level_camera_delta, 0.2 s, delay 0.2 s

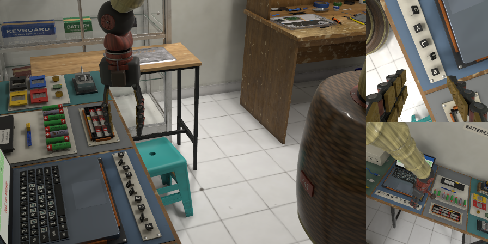R -146 525 960, 1 100 -1, -100 1 0, 62. Base. Camera 628, 0 47 88, 100 -1 0

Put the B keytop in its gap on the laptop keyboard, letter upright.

R481558507500464501458 B500500500
